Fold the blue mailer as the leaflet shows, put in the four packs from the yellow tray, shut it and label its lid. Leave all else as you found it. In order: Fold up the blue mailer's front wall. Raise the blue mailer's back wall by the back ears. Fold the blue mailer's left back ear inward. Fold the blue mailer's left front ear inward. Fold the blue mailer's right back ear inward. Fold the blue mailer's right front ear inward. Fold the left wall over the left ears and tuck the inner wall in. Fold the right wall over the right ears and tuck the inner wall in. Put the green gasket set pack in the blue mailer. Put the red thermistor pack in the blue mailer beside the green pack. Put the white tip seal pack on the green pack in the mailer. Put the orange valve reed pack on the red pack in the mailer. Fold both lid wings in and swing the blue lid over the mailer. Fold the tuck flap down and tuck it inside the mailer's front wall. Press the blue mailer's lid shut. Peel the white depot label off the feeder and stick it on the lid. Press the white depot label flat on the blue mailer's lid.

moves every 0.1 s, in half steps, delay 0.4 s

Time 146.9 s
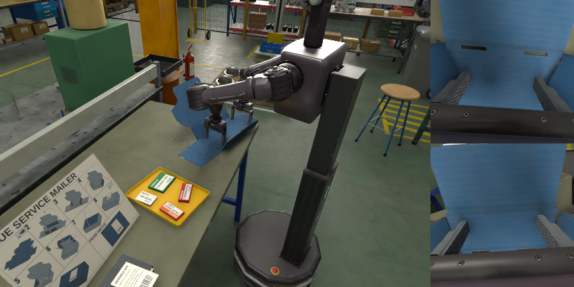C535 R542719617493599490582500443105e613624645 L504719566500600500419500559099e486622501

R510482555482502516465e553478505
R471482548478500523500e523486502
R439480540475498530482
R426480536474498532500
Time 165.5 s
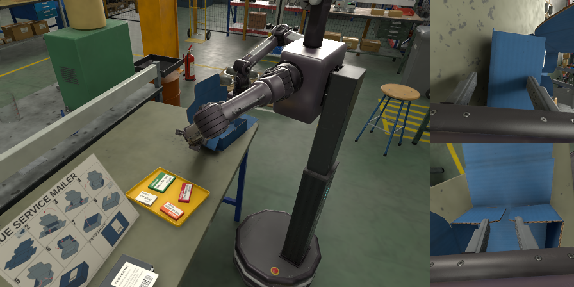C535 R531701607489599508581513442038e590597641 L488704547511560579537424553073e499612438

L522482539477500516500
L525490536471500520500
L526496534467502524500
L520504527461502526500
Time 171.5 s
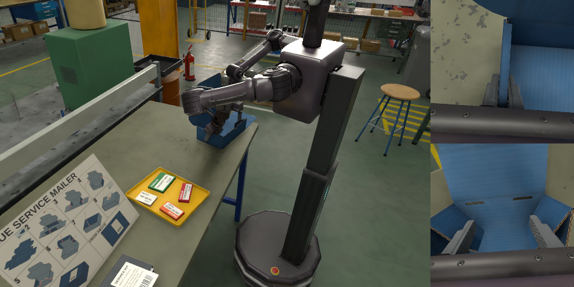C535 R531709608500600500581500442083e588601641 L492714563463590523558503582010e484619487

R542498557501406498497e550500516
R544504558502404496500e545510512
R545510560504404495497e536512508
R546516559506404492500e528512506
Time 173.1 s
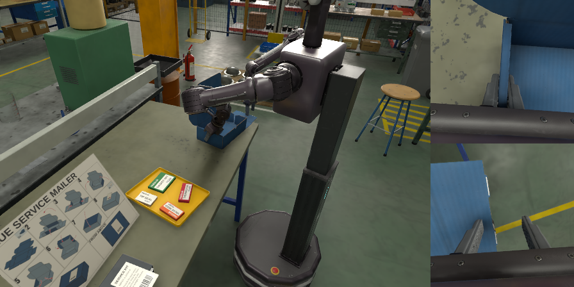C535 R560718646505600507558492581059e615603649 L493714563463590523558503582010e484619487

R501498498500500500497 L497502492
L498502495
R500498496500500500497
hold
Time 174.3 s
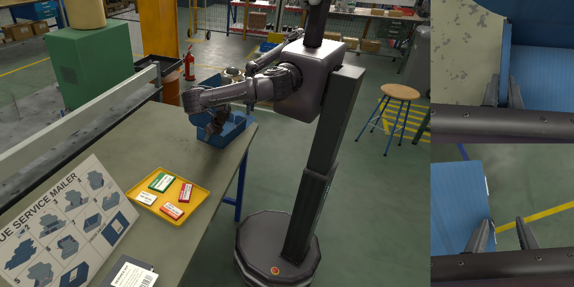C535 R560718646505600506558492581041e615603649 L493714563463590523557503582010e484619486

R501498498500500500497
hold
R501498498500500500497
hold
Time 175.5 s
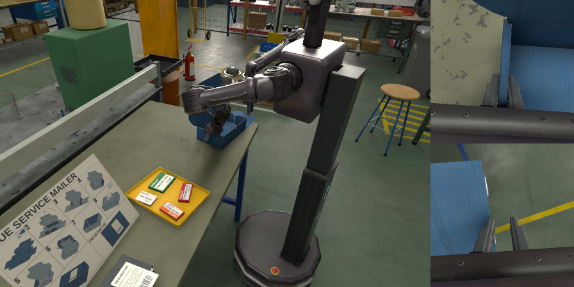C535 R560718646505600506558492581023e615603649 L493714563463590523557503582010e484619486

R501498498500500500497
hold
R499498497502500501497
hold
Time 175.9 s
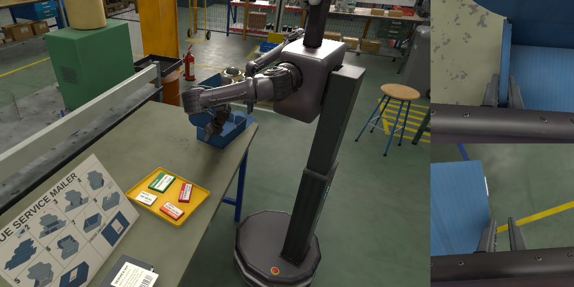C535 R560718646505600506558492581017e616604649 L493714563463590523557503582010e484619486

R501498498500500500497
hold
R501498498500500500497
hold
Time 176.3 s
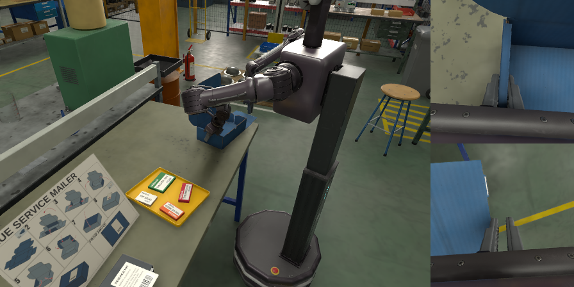C535 R560718646504600507558492581011e616604649 L493714563463590523557503582010e484619486

L500502496497500503497
R494486493499500506500 L500502496497500503507
R486470487498498514500
R465460471505496527500
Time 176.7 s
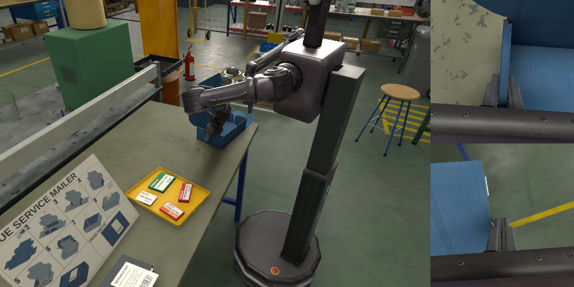C535 R560718646504600507558492581000e616604649 L493714563463590523557503582010e484619486

R441460451515496538500
R424466436524498544500
R416476430528498544500
R412484424526500539500e440522496
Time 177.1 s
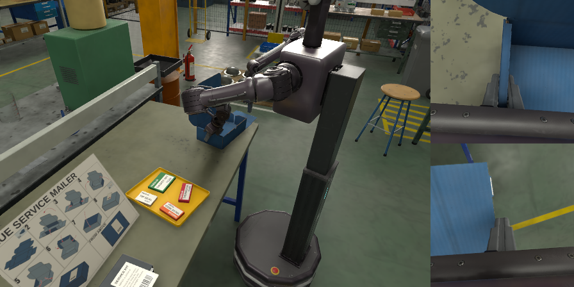C535 R557714644496600506557497582000e621602650 L493714563464590523558502582009e483619486

R415490423522500534500e420526487
R434494429517500525500e423528484
R460498439510500516500
R468498450507500510500
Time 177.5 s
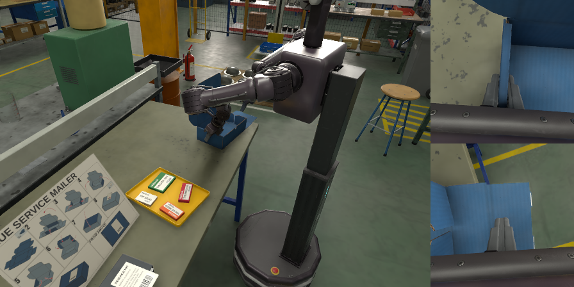C535 R542708632468592521556500583000e621604650 L493714563463590523557502582009e484619486

R467498458506500507500 L499502497
R460498468
R452500475
R453498487
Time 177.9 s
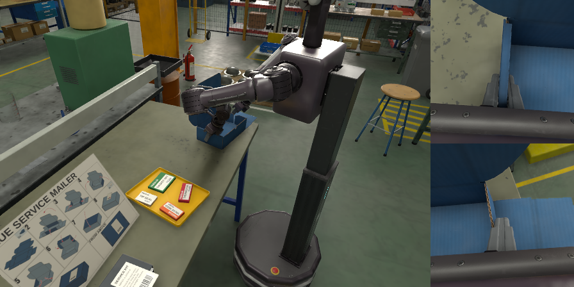C535 R527706616451581533556500583000e603611646 L493714563463590523557503582010e484619486

R462498496
R477498502
hold
hold
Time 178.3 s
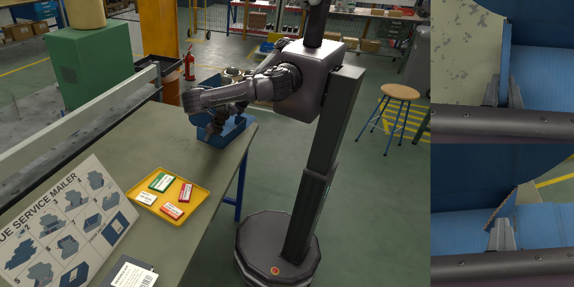C535 R517706610449579535556500583000e593615642 L493714563463590523557503582010e484619486

hold
hold
hold
hold
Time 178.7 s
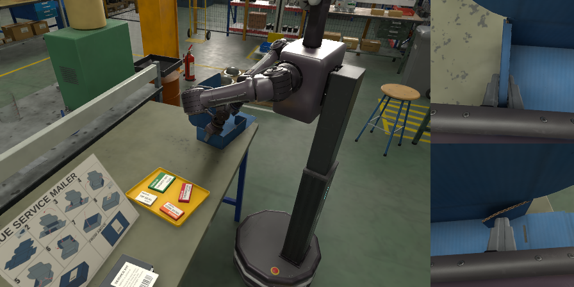C535 R513706610450579534556500583000e592615641 L493714563463590523557503582010e484619486

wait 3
R514498502
R532498506
R552500520498500499500
R571500537496500494500e561470530
R579500552490500484500e572464529
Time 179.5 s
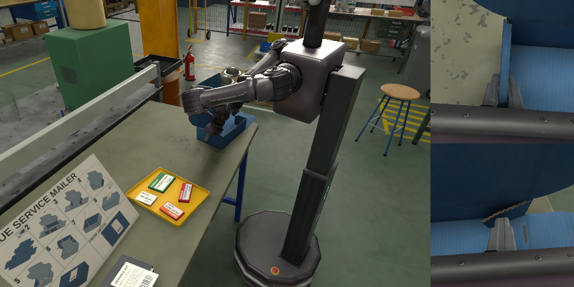C535 R514706610449579534556500583000e593615641 L493714563463590523557503582010e484619486

R577500562482500476500e578464523
R574502568479500470500
R574504568477500465500
R572510569479500459500
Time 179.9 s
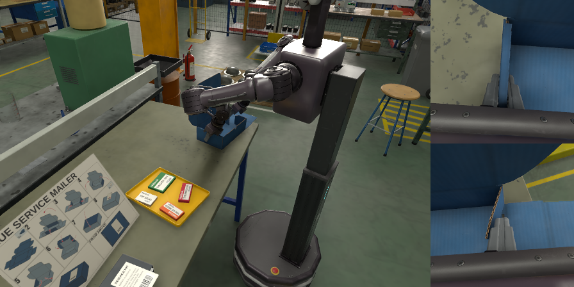C535 R528706618454583531556500583000e606609647 L493714563463590523558502582010e484619486

R568516571482502458500
R560524570485502460500
R555530563488502464500
R540534543492502474500e462506496
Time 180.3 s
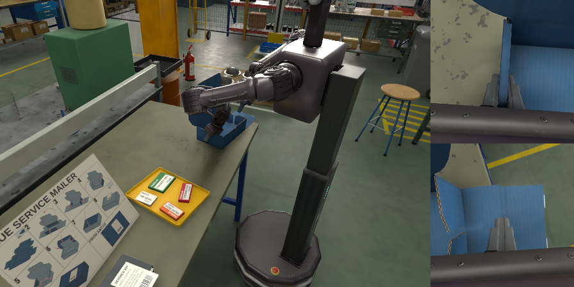C535 R544708633478596516556499583000e619604649 L493714563463590523557503582010e484619486

R520536523
R507524508501500498500
hold
R501500498
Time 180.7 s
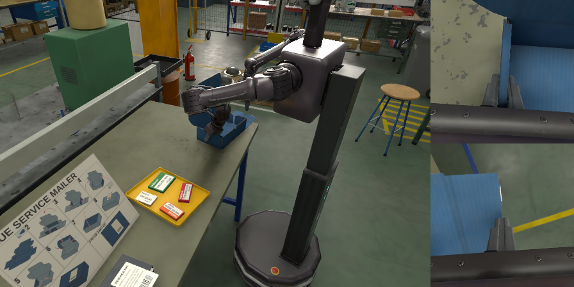C535 R555713646502600507557493582000e616604649 L493714563463590523557503582010e484619486

hold
hold
hold
hold
R500498496
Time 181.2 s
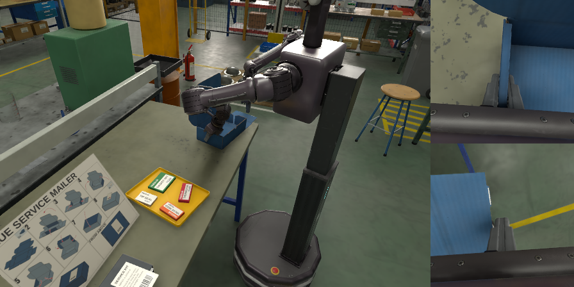C535 R557718648504600507556492582000e614605649 L493714563463590523557503582010e483619486

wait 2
R501502498
R501506498501500498500
R500508500
R499510497
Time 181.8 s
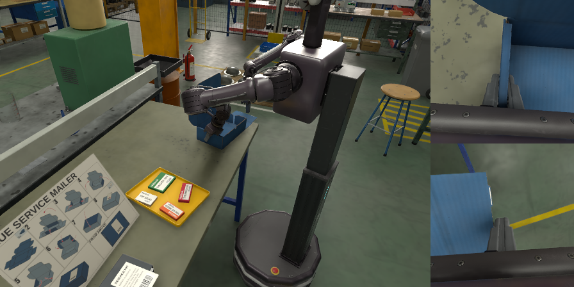C535 R556718648504600507556492582000e614605649 L493714563463590523557503582010e483619486

R497506492
R494500489
R493496490499500502500
R495494491497500503500
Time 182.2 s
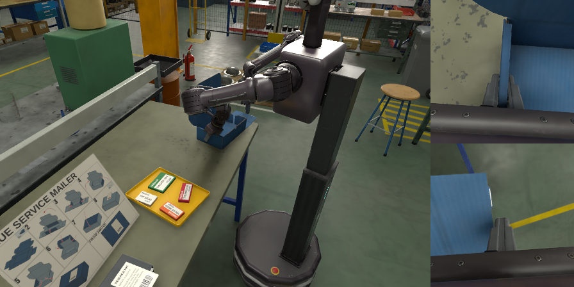C535 R556720648505600507556491582000e612606648 L493714563463590523557503582010e483619486

R495492491488500508500
R495488491480500515500
R495484491473500520500
R495482491468500521500
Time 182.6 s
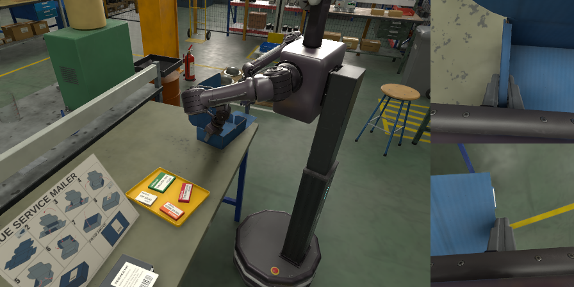C535 R555720647505600507557492582000e611607648 L492714563463590523557503582010e483619486

R493478490468500522500
R492474488467498524500
R491470487466498526500
R490466484466500526500
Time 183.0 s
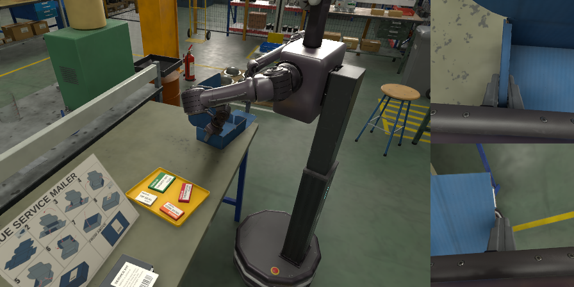C535 R555717646493599488557514581000e622606649 L492714562463590523557503582010e483619486

R489464482467500524500
R486464478468500521500
R483464475471500520500
R482464472476500518500
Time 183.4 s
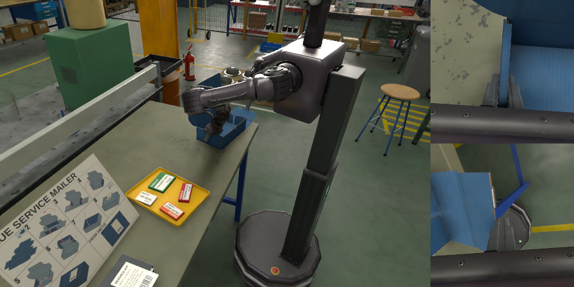C535 R554711644475590464551544574000e631607649 L492714562463590523557503582010e483619486

R485472471483500512500
R482480472490500508500
R486490474
R487498476
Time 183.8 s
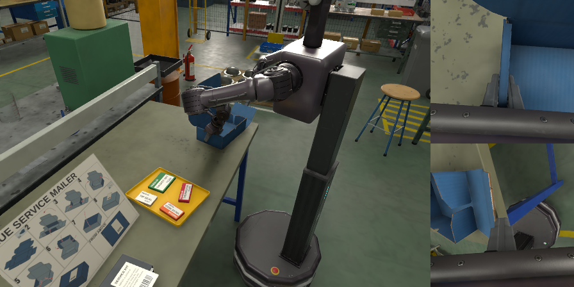C535 R551705641464578448544563564000e634607649 L492714563463590523557503582010e483619486

R489508482
R492514485
R493512486
hold
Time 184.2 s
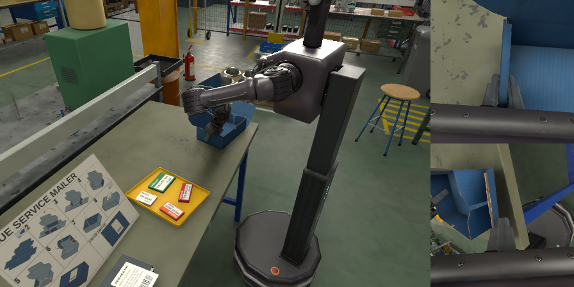C535 R547702635461572443541569559000e635608648 L492714563463590523557503582010e483619486

R495506487
hold
hold
hold
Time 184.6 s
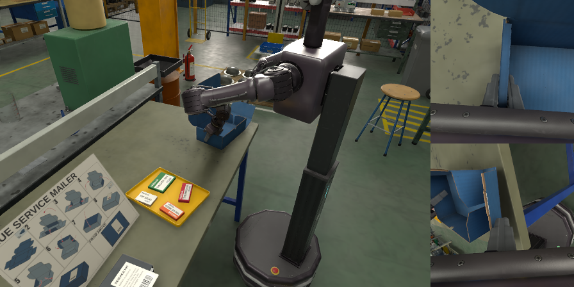C535 R547703634461572443541569560000e634609648 L492714562463590523557503582010e483619486

R503496499
R502496501e489494504
R502498501
hold
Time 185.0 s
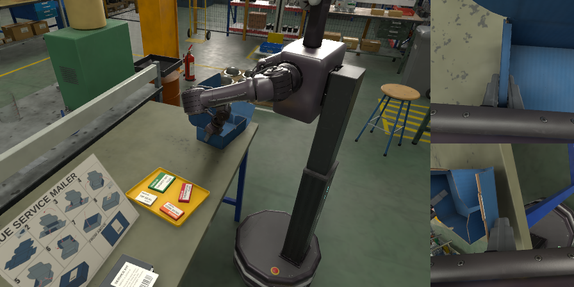C535 R546704633461572443541569559000e634610648 L492714563463590523557503582010e483619486

hold
hold
R500490496501502503539
R497482492502506505540
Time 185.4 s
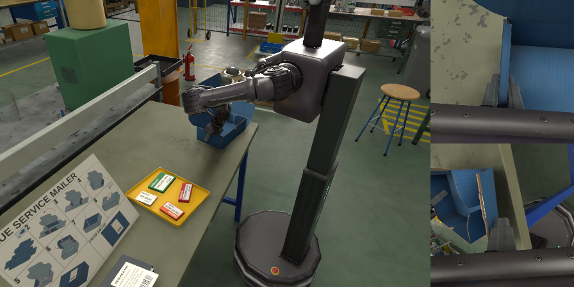C535 R546704633461572443541569559000e633609648 L493714563463590523557503582010e484619486

R495478491503508508540
R494482489504510511540
R488494483504512515540
R484508477503514517540
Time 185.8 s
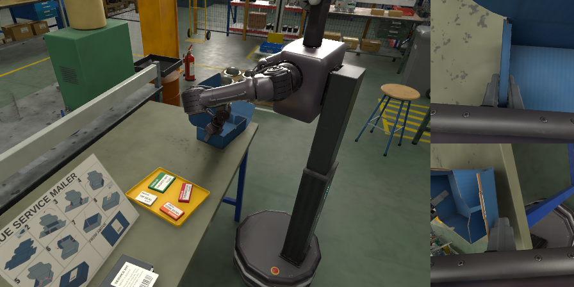C535 R546702633458572444541570559000e636608648 L493714563463590523557503582010e484619486

R482514472503516517540
R479514470503518517534
R479510470503518517500
R479508470501518516500
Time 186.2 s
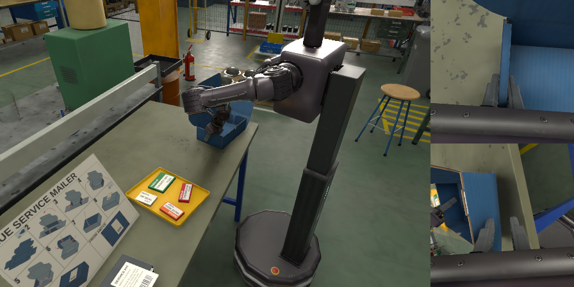C535 R543701630446568451539572558038e643609647 L493714563463590523557503582010e484619486

R479508468502516514500
R479504468507514510490
R476492471511508501500
R472480474514502493486
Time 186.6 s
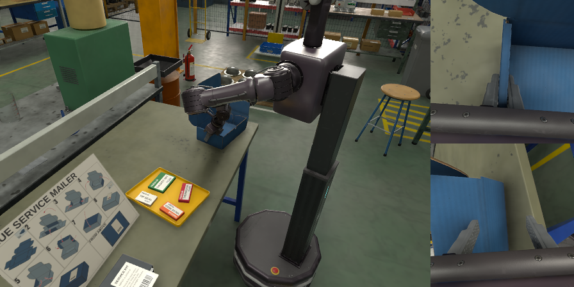C535 R539703625433562459537576554072e646611645 L493714563463590523557503582010e484619486

R471476473518500489500
R470480464522498486488
R473488459528498482500
R476494456532498478503e427496515
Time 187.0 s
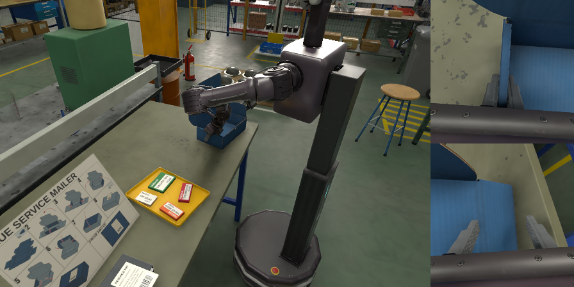C535 R534703619428561468538574555072e645614645 L493714563463590523557503582010e484619486

R483502461537498473500e408498512
R489510475542498471500
R493514486542500471500
R495518496539500472492
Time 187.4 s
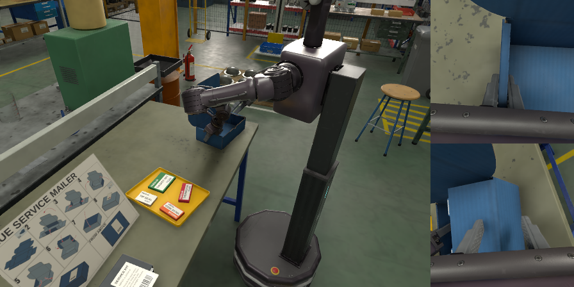C535 R528700612438577484548554570058e635613648 L492714562463590523557503582010e484619486

R496526505536500475500
R495534511532500479484
R495538515525500483500
R499540517520500485478
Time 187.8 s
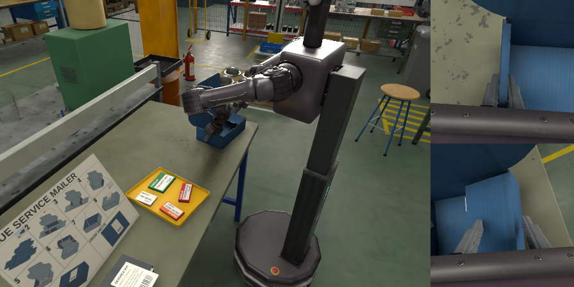C535 R526702608455589509555520581061e613614648 L492714563463590523557503582010e484619486

R505538518516502490500
R508532512510502493500
R507518508
R505506503501500498468
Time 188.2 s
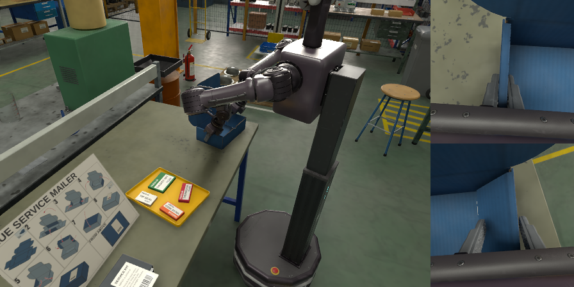C535 R525710611467591526556496583039e597617642 L492714563463590523557503582010e484619487

R506502505
R507504508
R501504503
R504504506
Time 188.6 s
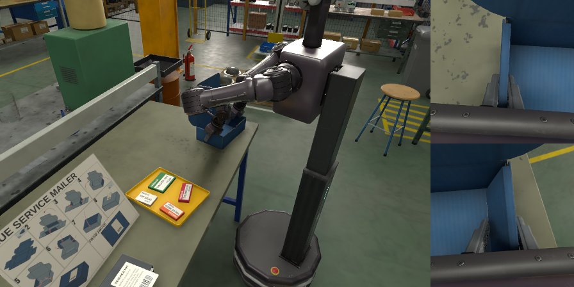C535 R525714612469590529556492582028e595619641 L492714562463590523557503582010e484619486

R506502507
R506502507
R506502507507502494500
R504500506503502497496
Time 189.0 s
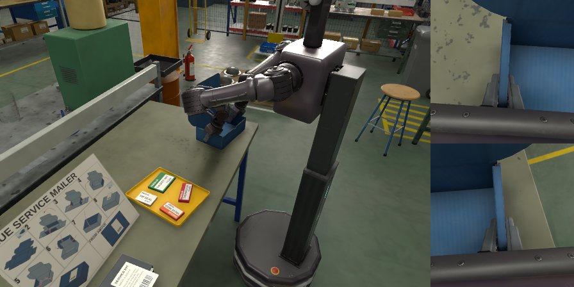C535 R526714613467591526555496583010e599618643 L492714562463590523557503582010e483619486

R504500506503502499500
R503500503500502500500
R503500503
hold
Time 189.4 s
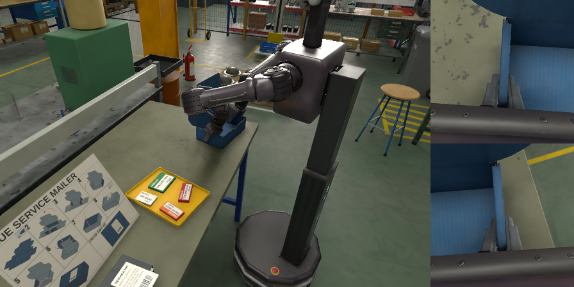C535 R527714614466591525555498583009e601618644 L492714563463590523557503582010e484619486

hold
R503500503503502499504
hold
hold
R504504502503502497510
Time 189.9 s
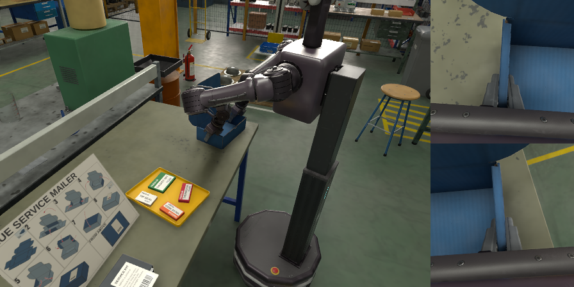C535 R527714614465591524555499583009e602618644 L493714563463590523557503582010e484619487

R504508502506500496504
R503510499506500496500e477500492
R501512498506500496500
R501514498
R503516503504502500504
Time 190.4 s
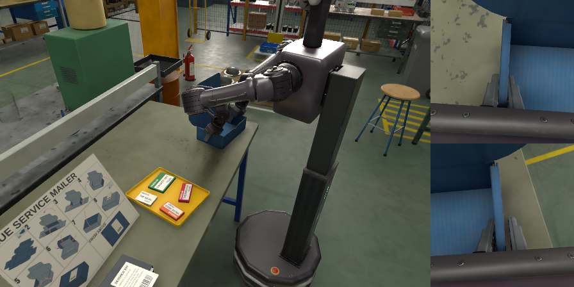C535 R527715615467591526555497583019e601618644 L493714563463590523557503582010e484619487

R503518503
R503522503
R503524503
R501524503
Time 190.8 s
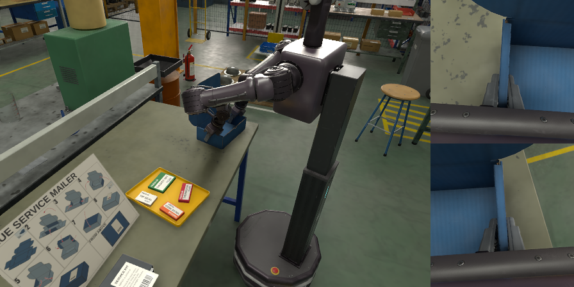C535 R527715614468591526554495584013e598617643 L493714563463590523557503582010e484619487

R501524503
R499526502
R499522502505502509500
R497514503505502509510
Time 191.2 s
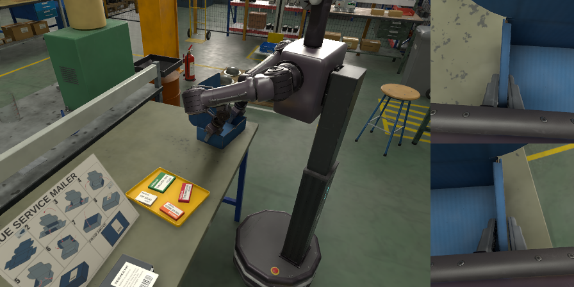C535 R527716614471592526554494584018e598618643 L493714563463590523557503582010e484619487

R493504506504502511500
R488492508503502512500
R488482508501502512500
R494476504498500510500
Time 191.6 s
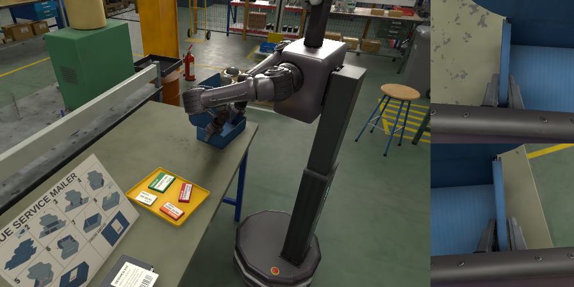C535 R528716614472593525555495584018e598618643 L493714563463590523557503582010e484619487

R499480497
R502490496500500504500
hold
hold
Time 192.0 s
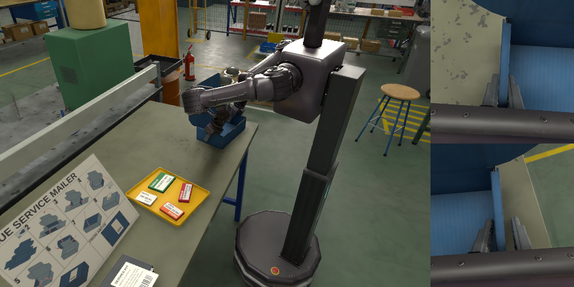C535 R526713615467591523555499583028e601616644 L492714563463590523557503582010e484619487

hold
hold
hold
hold
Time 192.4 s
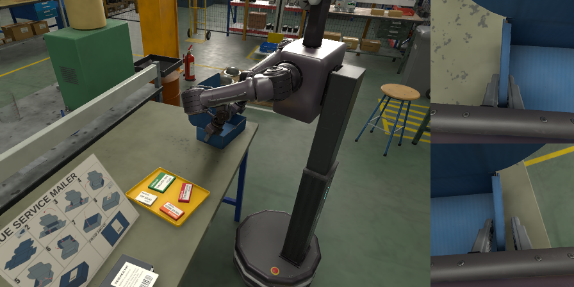C535 R526712615465591523555500583028e602616644 L492714563463590523557503582010e484619487

R501500498
hold
hold
R503506499503500499500
R503514497
R502514496
R501510498
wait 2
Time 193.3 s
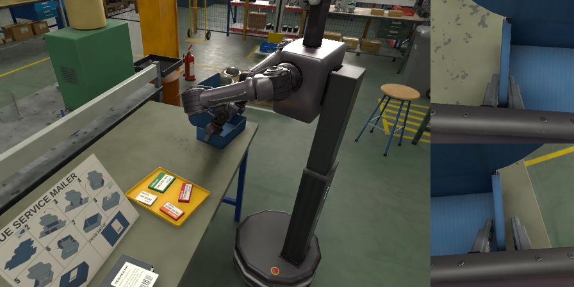C535 R526713615466591524555499583028e601617644 L492714563463590523557503582010e484619487

hold
R502502501502500501497
R502502501502500501496
hold
R500502500502500501497
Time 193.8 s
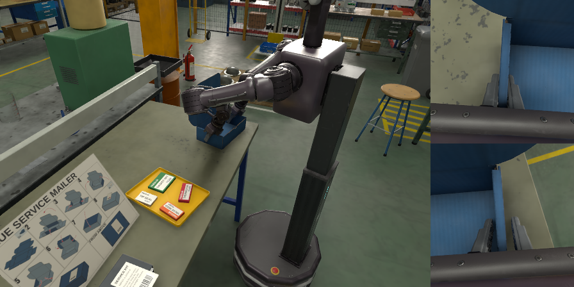C535 R526715614466591524555499583028e601617644 L492714563463590523557503582010e484619487

hold
R500500500501502503497
hold
R500502500502500501497
hold
